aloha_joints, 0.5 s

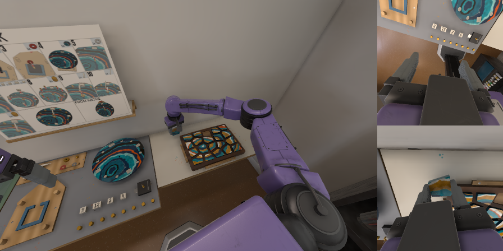R joints 93 35 77 81 -65 -87 66, 604 -173 67, 13 1 -99, 9 -100 0, 46. L joints 156 68 53 121 -14 -126 93, 373 275 312, 0 0 -100, 0 -100 0, 94. Torso joints 773. Base. Camera 123 -35 630, 62 -30 -72, -43 -90 0
[2.720, 1.181, 0.929, 2.118, -0.238, -2.194, 1.628, 1.00, 1.626, 0.609, 1.337, 1.411, -1.136, -1.518, 1.160, 0.49, 0.773, 0.000, 0.000, 0.000]

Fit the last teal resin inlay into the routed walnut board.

[2.718, 1.183, 0.929, 2.121, -0.243, -2.192, 1.628, 1.00, 1.667, 1.069, 1.284, 1.691, -1.191, -1.523, 1.277, 0.39, 0.775, 0.000, 0.000, 0.001]
